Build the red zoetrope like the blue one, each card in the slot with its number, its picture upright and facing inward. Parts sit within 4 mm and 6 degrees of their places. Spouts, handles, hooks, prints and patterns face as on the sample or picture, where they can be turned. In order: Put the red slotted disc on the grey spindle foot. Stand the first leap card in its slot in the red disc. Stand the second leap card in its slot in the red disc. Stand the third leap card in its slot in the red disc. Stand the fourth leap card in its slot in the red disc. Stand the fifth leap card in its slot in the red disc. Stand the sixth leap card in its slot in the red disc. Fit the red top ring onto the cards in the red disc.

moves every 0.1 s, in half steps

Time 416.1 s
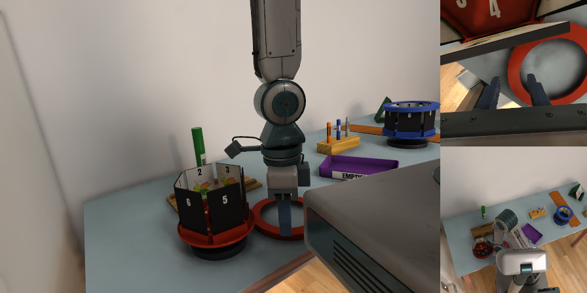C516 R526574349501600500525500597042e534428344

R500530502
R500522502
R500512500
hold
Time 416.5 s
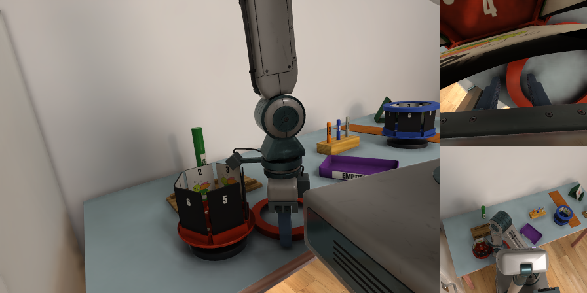C516 R526579349501600500525500597042e528432343

hold
hold
R502500500500500500460
R500500500500500500460
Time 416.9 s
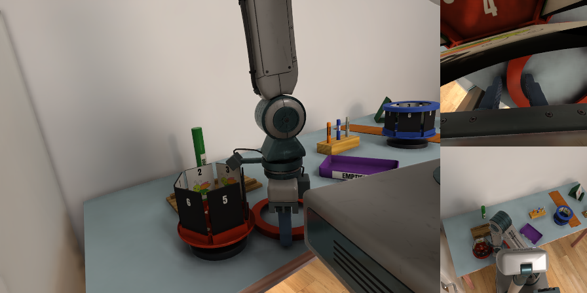C516 R526579349501600500525500597022e528432343

R500500500500500500464
hold
R502492504
R507478509
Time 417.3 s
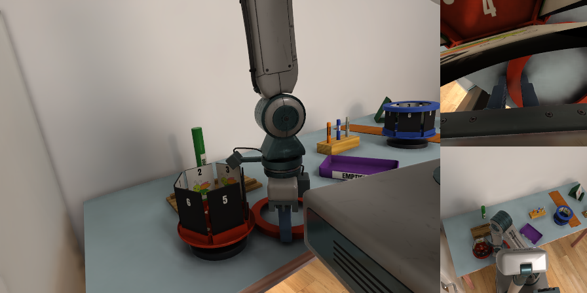C516 R526578350501600500525500597020e529432344

R509454513
R512430515
R509412513
R505402508
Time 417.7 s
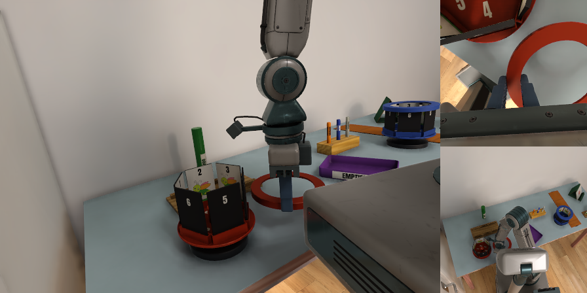C516 R528562353501600500525500597020e548420346

R500398500
R494396497
R479402490498498500500
R458412482498494500500
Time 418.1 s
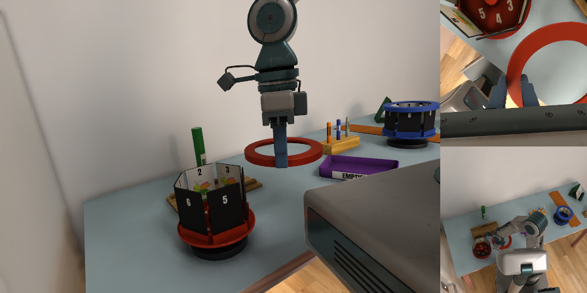C516 R525541351501600500524500597020e570410334

R435434473498492500500
R416464465498490500500
R403488462500488500500
R397498461500486500500
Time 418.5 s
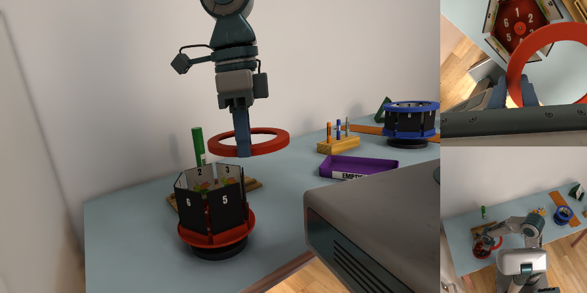C516 R507534344501600500516500599020e567410331

R403508460500488502500
R418522466500490502500
R443530478500494502500
R471532489
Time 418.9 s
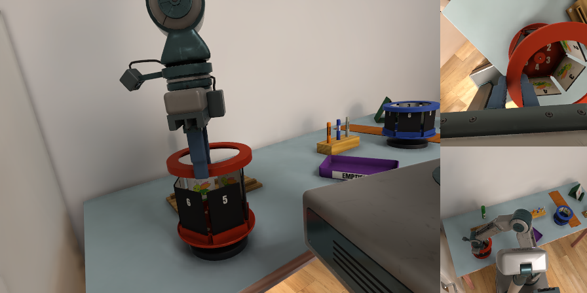C516 R493538338501600500510500599020e554415338

R491526495500498500500
hold
hold
hold
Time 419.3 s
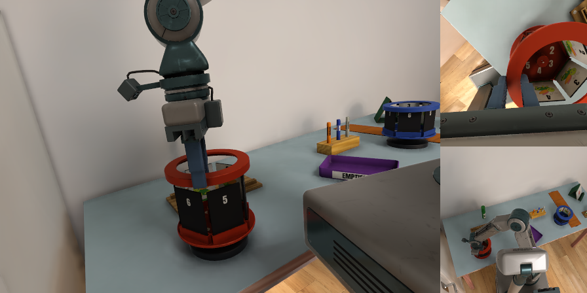C516 R491541337501600500509500600020e551417340

hold
hold
R502508500500500502500
R502518500500500504500
R500522500500500504500
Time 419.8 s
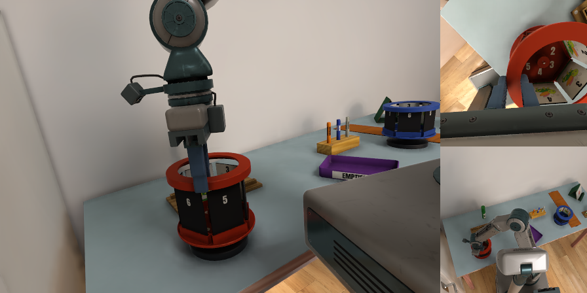C516 R492543337500600500509500600020e550418340

R500518500
R500516502
R500514502
R500510500
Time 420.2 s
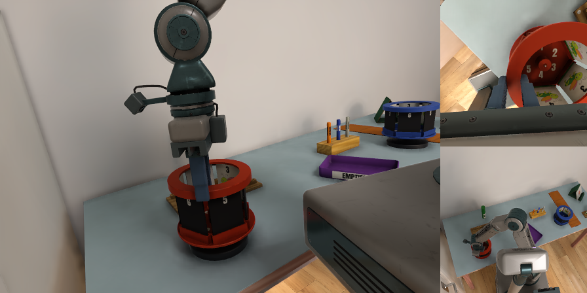C516 R492547337499600500509500600020e548419341

hold
hold
hold
hold
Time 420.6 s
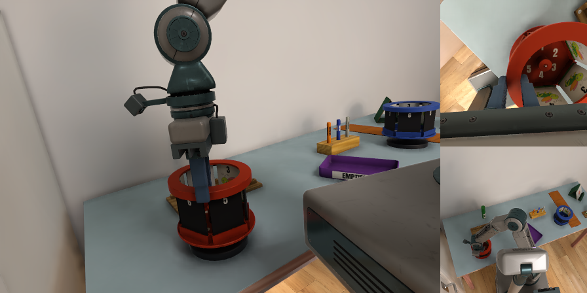C516 R492547337499600500509500600020e547419341

hold
hold
R500500500500500500513
hold
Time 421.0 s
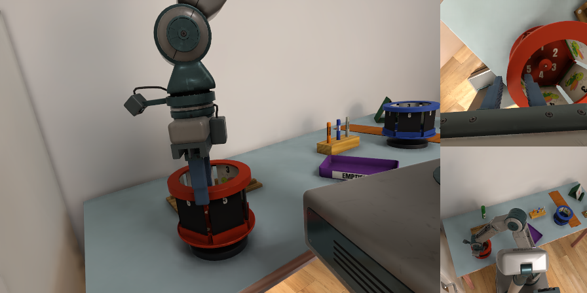C516 R492547337499600500509500600033e547419341

hold
hold
R500486500498500500509
R502468500
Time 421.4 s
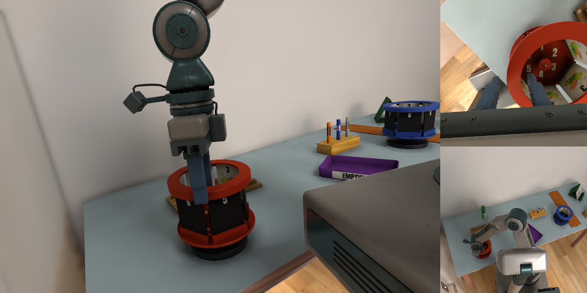C516 R492546337499600500509501600042e548419341

R506442499
R514424497
R535424488
R552440482
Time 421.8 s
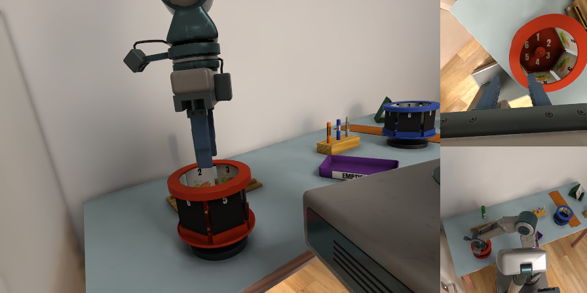C516 R497531336499600499509501600042e560412334

R553464484
R541486488
R523498493
hold
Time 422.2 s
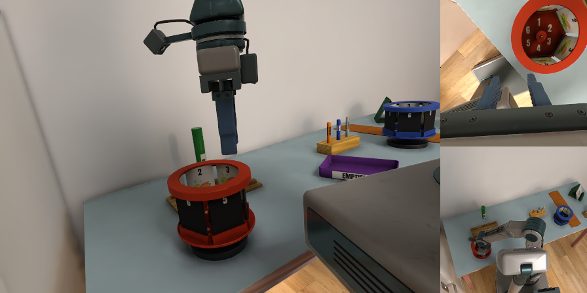C516 R504527334499600499509501600042e569408325

hold
hold
hold
hold
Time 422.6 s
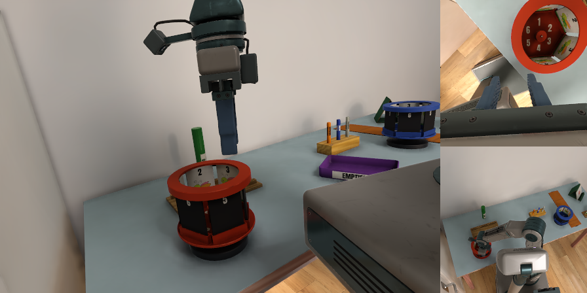C516 R504527334499600499509501600042e569408325

hold
hold
hold
hold
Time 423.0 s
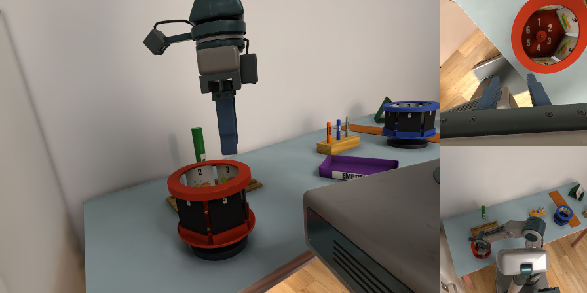C516 R504527334499600499509501600042e569408325

done
